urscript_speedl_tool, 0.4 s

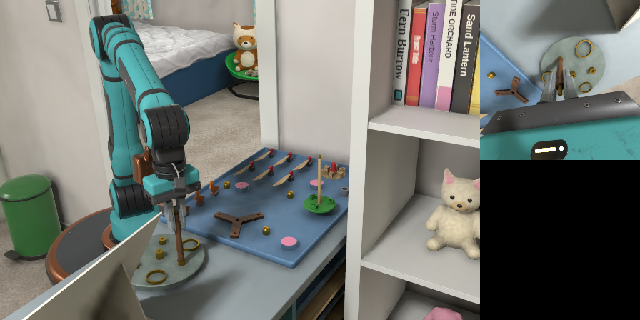R -170 589 968, 0 100 0, -84 0 -55, 14. Camera 1494, -2 42 91, 100 6 0

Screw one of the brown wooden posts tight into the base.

speedl(in_tool([-0.002, 0.000, 0.000, 0.00, 0.00, 0.00]), a=5)
rq_move(188)
